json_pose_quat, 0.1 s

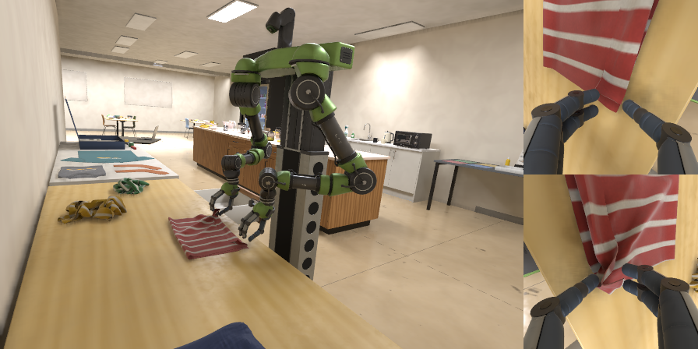R 229 -158 844, 56 0 -83, 82 -15 56, 29, tips 0 -24 146, 12 22 147, -12 23 147. L 239 149 843, 57 0 -82, -82 -13 -56, 29, tips 0 24 146, 12 -23 147, -12 -23 147. Base. Camera 784 1032 1309, -54 -81 -21, -84 54 7
{"right": {"position": [0.229, -0.158, 0.844], "rotation": [0.193, 0.724, 0.624, 0.223], "gripper": 0.029, "thumb": [0.000, -0.024, 0.146], "index": [0.012, 0.022, 0.147], "middle": [-0.012, 0.023, 0.147]}, "left": {"position": [0.239, 0.149, 0.843], "rotation": [0.195, -0.717, 0.630, -0.225], "gripper": 0.029, "thumb": [0.000, 0.024, 0.146], "index": [0.012, -0.023, 0.147], "middle": [-0.012, -0.023, 0.147]}, "base": [0.000, 0.000, 0.000]}

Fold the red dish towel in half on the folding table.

{"right": {"position": [0.227, -0.159, 0.845], "rotation": [0.192, 0.724, 0.624, 0.222]}, "left": {"position": [0.237, 0.150, 0.844], "rotation": [0.192, -0.718, 0.630, -0.223]}}
